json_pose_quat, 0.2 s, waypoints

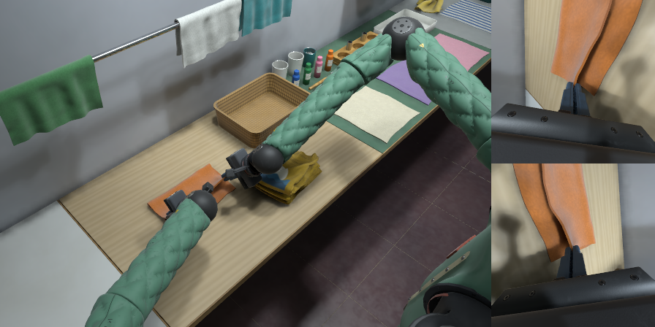R 808 10 52, 65 15 -74, 75 -1 66, 2. L 809 228 52, 66 0 -75, -75 0 -66, 3. Base. Camera 144 620 1027, 48 -51 -71, -71 -70 2
{"right": {"position": [0.808, 0.010, 0.052], "rotation": [0.198, 0.643, 0.676, 0.300], "gripper": 0.002}, "left": {"position": [0.809, 0.228, 0.052], "rotation": [0.249, -0.662, 0.662, -0.249], "gripper": 0.003}, "base": [0.000, 0.000, 0.000]}

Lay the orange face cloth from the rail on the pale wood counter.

{"right": {"position": [0.795, 0.010, 0.037], "rotation": [0.211, 0.639, 0.673, 0.307], "gripper": 0.000}, "left": {"position": [0.796, 0.228, 0.037], "rotation": [0.261, -0.657, 0.657, -0.262], "gripper": 0.000}}
